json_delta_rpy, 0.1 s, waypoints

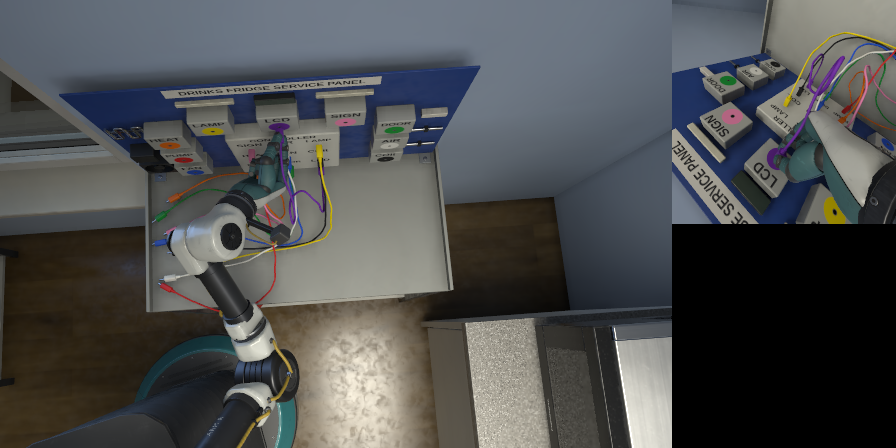R 520 -497 335, 86 -50 10, -8 -32 -94, 0, tips 16 38 123, 16 58 125, 7 45 63, -10 42 56, -22 41 51. Base. Camera 185 -498 1270, 17 -5 -98, -30 -95 0

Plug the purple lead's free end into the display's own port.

{"arm": {"position": {"x": 8.1, "y": -0.6, "z": 0.6}, "rotation": {"roll": 0.0, "pitch": -0.4, "yaw": 0.4}, "thumb": {"thumb_x": 4.8, "thumb_y": 37.1, "thumb_z": -20.9}, "index": {"index_x": 8.9, "index_y": -40.3, "index_z": -24.8}, "middle": {"middle_x": 0.0, "middle_y": 0.0, "middle_z": -0.1}, "ring": {"ring_x": -0.1, "ring_y": -0.7, "ring_z": 0.1}, "little": {"little_x": 0.7, "little_y": -0.8, "little_z": 0.7}}, "base": {"forward": -0.2, "left": 0.0, "turn_left": 0.0}}
